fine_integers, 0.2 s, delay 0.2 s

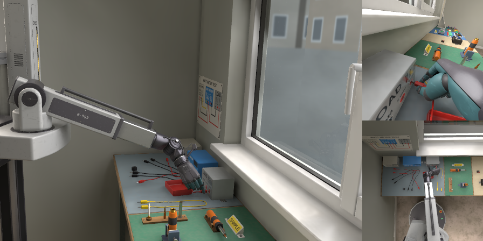R 714 163 38, 47 17 -86, 34 -94 1, 0, tips 15 40 122, 16 63 122, 7 33 71, -8 29 64, -17 31 57. Base. Camera 767 -1365 678, -10 97 -22, 99 11 4
71379,16314,3758,-29109,-5130,-7862,0,1456,4047,12230,1583,6276,12232,697,3304,7114,-758,2887,6404,-1700,3078,5691,0,0,0

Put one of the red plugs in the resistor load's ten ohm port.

71575,16427,3730,-29107,-5069,-7952,0,1607,5042,11894,1695,5571,12033,697,3262,7062,-806,2905,6344,-1613,3085,5784,3,2,-1
